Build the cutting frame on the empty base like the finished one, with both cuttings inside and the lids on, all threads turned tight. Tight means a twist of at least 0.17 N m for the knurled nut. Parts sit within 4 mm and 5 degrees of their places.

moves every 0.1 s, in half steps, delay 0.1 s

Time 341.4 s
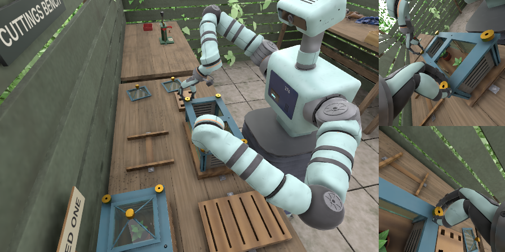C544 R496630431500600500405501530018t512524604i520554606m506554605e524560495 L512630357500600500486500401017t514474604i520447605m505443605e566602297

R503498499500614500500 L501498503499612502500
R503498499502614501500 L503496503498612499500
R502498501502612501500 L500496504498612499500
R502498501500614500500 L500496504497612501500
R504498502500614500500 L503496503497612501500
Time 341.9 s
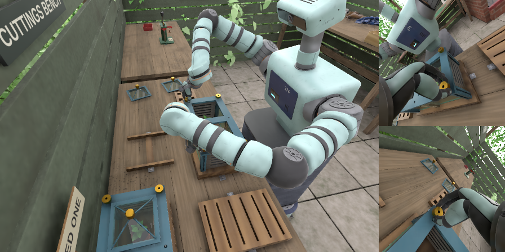C544 R496630431500600500482500598018t511524604i520554606m506554605e519562475 L512630357499600501406500465016t514474604i520447605m505444605e550585314

R504498502500612500500t503508498 L505496504497612501500
R502498501500610500500e479548498 L505496504497612501500
R502498501500610500500 L504496502496614500500
R501500503500610500500 L504496502496612500500
R503498503499610502500 L506496502497612501500
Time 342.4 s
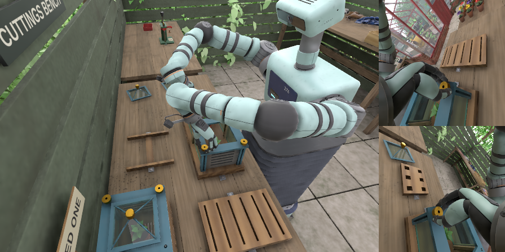C544 R496630431500600500584500554018t512524604i520554606m506554605e515575476 L511630358500600500431499573016t514475604i520448605m505444605e548567329

R504500502497610501500 L506496501497614501500
R504500502498612499500e495596567 L507496499498614499500e522472485
R504500502500612500500 L506496501500612500500t497492498i499503500
R504500502499612502500 L504496500499612502500
R504498502497612501500 L505496498499612502500
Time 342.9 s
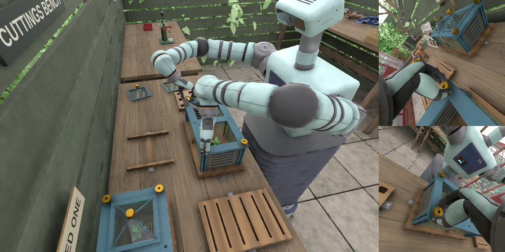C544 R496630431500600501592501462018t512524604i520554606m506554605e515598495 L512630358500600500522500598017t514475604i520447605m505444605e555558324

R502498501497612501500t503509497m499497499 L505498498500612500500
R503500499499612502500e537570560 L506498496500612500500
R503500499499612502500 L506498496500612500500
R503498499497612501500 L504498495500612500500
R503498497497610501500 L504498495502612501500
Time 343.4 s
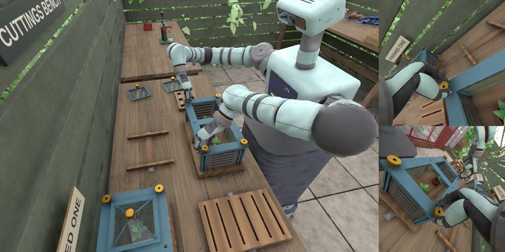C544 R496630432501600501510501400017t512524604i520555606m505554605e525615512 L512630358501600499596500528017t514475604i520447605m505444605e571561304

R503498497499586502500t502504499i500497499m500498500 L502498494502590501500t498496499i500502500m500501500
R503498497499546502500t500500501i500499500m500499500 L502498494501548503500t500501500i500501500m500501500
R503498499499492502500t500499500i500501500m500501500 L502498496502492501500i500499500m500499500
R503498499501432503500t501499500i500502500m500502500 L503498499503434499500t500502500i499499500m500498500
R503498499501398503500t501498500i500503500m500503500e471482466 L502498501502398501500t500502500i499498500m500497500
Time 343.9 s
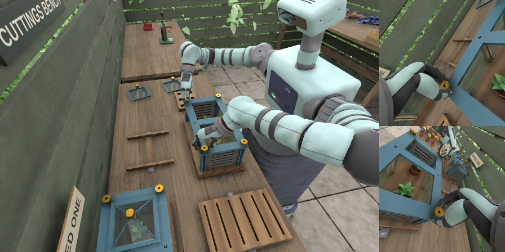C544 R497631431501600501493501400021t512522604i520556606m505556605e527616514 L512630358501600500600499510020t515477604i521445606m505443605e575563300

R500496500499388502500t500498500m500503500 L502498501499388502500t500503500i499498500m500497500
R501496498499386502500 L502496501499388502500i500499499m500499500
R503496499499386502500i500502500 L502496501499386502500m500501500
R503496497500388500500 L502496501500388500500t499501500i500497500m500501500
R503496497499388502500t500499500i500501499 L502496501500388500500i500498500
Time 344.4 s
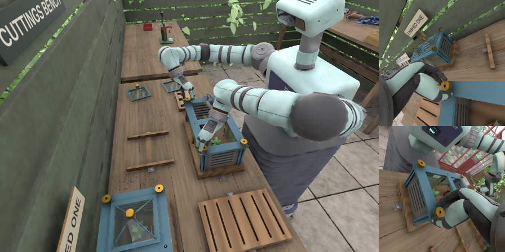C544 R496631431501600500584499447026t512521604i520559606m505558605e516602498 L512630358500600501538500592025t514479604i520442605m505441605e557559320

R503496497501388503500m501501500 L503498499500388500500
R503496497501388503500t501499500 L504498500500388500500t499501500
R503496497499388502500 L503498499500390500500
R503496499500386500500 L503498499500390500500
R503496499502386501500 L503498499500390500500
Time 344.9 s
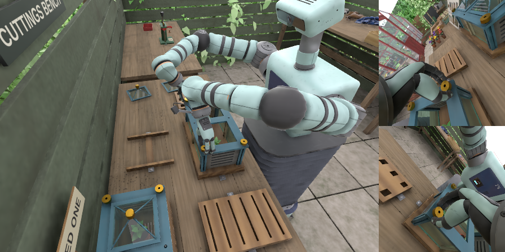C544 R496631431500600499587500549027t513520604i520559605m506559605e514578478 L512630358499600500436500577026t513480604i520441605m505441605e548565329

R504496500501388503500 L503498499500390500500
R504498500499388502500 L503498499500390500500
R504498500500386500500e516460489 L503498499502390501500e504576445
R504498500502386501500 L503500499502388501500
R504496500502388501500 L503500497500388500500
